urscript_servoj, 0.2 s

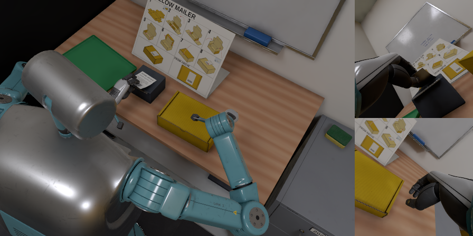R joints 36 58 -24 129 38 -87 58, 491 -307 903, 6 6 -100, 97 -22 5, 16, tips 15 31 125, 21 62 125, 4 62 126. L joints 67 35 -107 113 -51 -84 110, 540 88 872, 86 -12 -50, -50 7 -87, 0, tips 16 -44 123, 21 -57 125, 4 -58 125. Torso joints 245. Base. Camera -215 -419 1991, 51 21 -83, 44 -89 4
servoj([0.6220, 1.0184, -0.4199, 2.2530, 0.6554, -1.5145, 1.0101]) # right
rq_move(213) # right
set_thumb([0.015, 0.031, 0.125]) # right
set_index([0.021, 0.062, 0.125]) # right
set_middle([0.004, 0.062, 0.126]) # right
servoj([1.1637, 0.6086, -1.8648, 1.9641, -0.8955, -1.4686, 1.9238]) # left
rq_move(255) # left
set_thumb([0.016, -0.044, 0.123]) # left
set_index([0.021, -0.057, 0.125]) # left
set_middle([0.004, -0.058, 0.125]) # left
set_torso([0.245])
set_base([0.000, 0.000, 0.0000])

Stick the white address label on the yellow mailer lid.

set_thumb([0.015, 0.032, 0.125]) # right
set_index([0.021, 0.063, 0.125]) # right
servoj([1.2218, 0.6312, -1.8509, 2.0509, -0.8372, -1.4825, 1.8672]) # left
rq_move(254) # left
set_thumb([0.016, -0.045, 0.123]) # left
set_index([0.021, -0.055, 0.124]) # left
set_middle([0.004, -0.058, 0.124]) # left
set_base([0.000, 0.000, 0.0001])
